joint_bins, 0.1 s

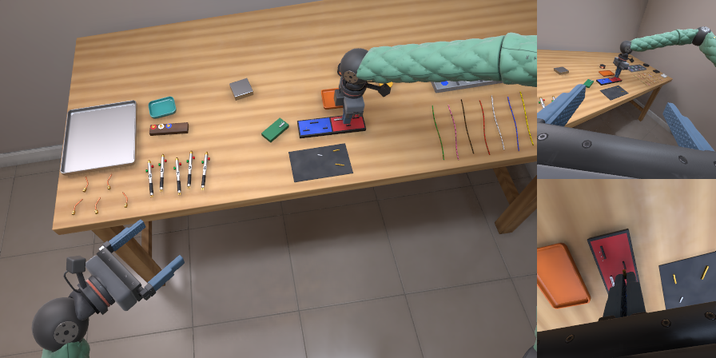R joints -45 123 22 90 117 -61 -35, 779 -612 51, 3 4 -100, -74 68 0, 4. L joints 58 35 -36 105 -63 58 -33, 766 31 316, -1 -99 -14, -100 0 9, 110. Torso joints 534. Camera 356 81 1089, 38 -33 -86, -74 -67 -7

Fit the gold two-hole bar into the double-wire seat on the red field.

127 128 128 128 128 129 128 14 128 128 128 128 128 128 128 255 128
